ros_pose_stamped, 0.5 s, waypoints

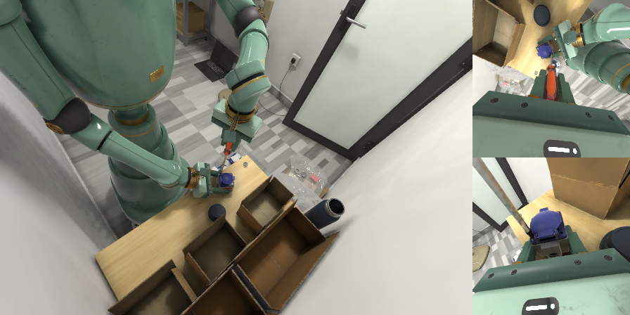R 441 -53 769, 74 53 -41, 58 -82 -1, 51. L 414 -53 991, -1 1 -100, -100 4 1, 23. Base. Camera 504 -407 1461, -9 57 -82, 88 43 20
right_pose: {position: {x: 0.4406, y: -0.0530, z: 0.7687}, orientation: {x: -0.802, y: -0.251, z: -0.516, w: 0.167}}
right_gripper: {position: 0.0513}
left_pose: {position: {x: 0.4144, y: -0.0532, z: 0.9911}, orientation: {x: -0.692, y: 0.722, z: 0.006, w: 0.000}}
left_gripper: {position: 0.0226}
base: {forward: 0.0000, left: 0.0000, turn_left: 0.000}

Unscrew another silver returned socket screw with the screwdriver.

right_pose: {position: {x: 0.4408, y: -0.0531, z: 0.7673}, orientation: {x: -0.803, y: -0.248, z: -0.515, w: 0.166}}
right_gripper: {position: 0.0415}
left_pose: {position: {x: 0.4176, y: -0.0506, z: 0.9859}, orientation: {x: -0.979, y: 0.204, z: 0.002, w: -0.003}}
left_gripper: {position: 0.0000}
